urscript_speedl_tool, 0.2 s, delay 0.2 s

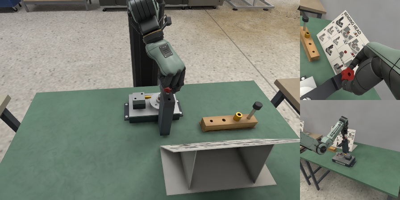R 74 409 449, 0 100 0, 62 0 -78, 19, tips 20 30 149, 20 82 150, 8 54 75, -13 51 67. Base. Camera 677, 1 73 68, 100 -2 0

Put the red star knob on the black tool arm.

speedl(in_tool([-0.001, 0.000, 0.020, 0.00, 0.00, 0.00]), a=5)
rq_move(246)
set_thumb([0.000, 0.000, 0.000])
set_index([0.000, 0.000, 0.000])
set_middle([0.000, 0.000, 0.000])
set_ring([0.000, 0.000, 0.000])
set_base([0.000, 0.000, 0.00])
